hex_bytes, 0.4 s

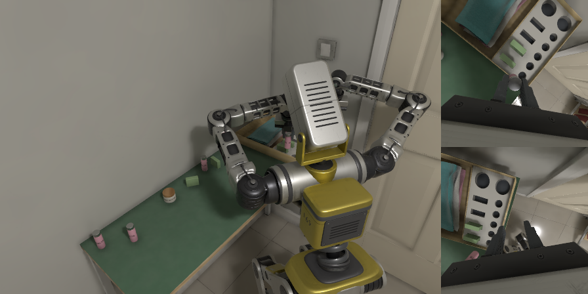R 443 704 1214, 3 98 17, 98 0 -21, 40. L 252 735 1156, 9 94 33, 97 0 -26, 25. Base. Camera 886, -3 56 83, 100 6 0

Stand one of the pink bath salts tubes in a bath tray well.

800800800800800800A3EA74A65928787805944D2E800800800
